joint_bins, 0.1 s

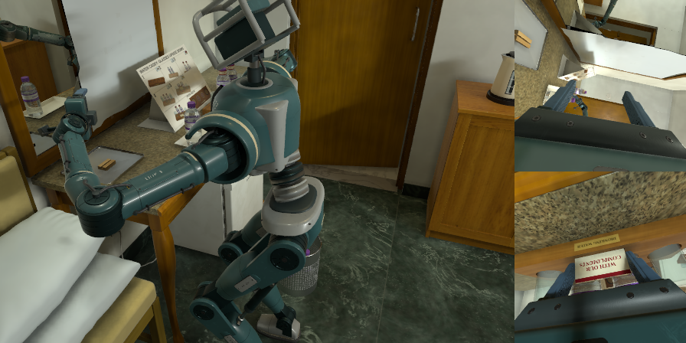R joints 30 90 -63 41 -25 49 -70, 345 -794 815, 62 -6 -78, 9 100 0, 89. L joints 81 63 -74 110 142 -22 36, 512 103 1094, 42 -90 -8, 0 -8 100, 85. Torso joints 308. Base. Camera -286 1066 1580, 24 -82 -53, -96 -28 0

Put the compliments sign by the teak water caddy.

128 128 128 128 128 128 128 236 128 128 128 128 128 128 128 197 128 128 128 128
